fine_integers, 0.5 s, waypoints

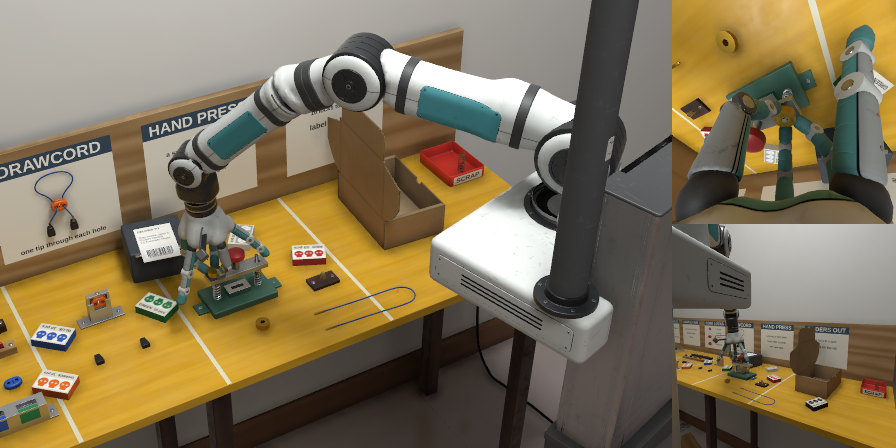R 676 230 90, -3 -10 -99, 99 -11 -1, 21, tips 0 -18 145, 97 -31 142, 13 15 145, -9 15 144, -96 -32 142. Base. Camera -624 1204 1370, 57 -57 -59, -71 -71 0
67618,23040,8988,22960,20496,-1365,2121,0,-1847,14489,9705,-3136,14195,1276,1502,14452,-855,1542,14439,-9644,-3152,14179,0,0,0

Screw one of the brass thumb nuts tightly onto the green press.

67727,23213,9037,25519,17003,-1211,538,50,77,13372,9953,-3240,13984,215,290,13612,-495,64,13648,-9011,-2970,14462,1,7,5
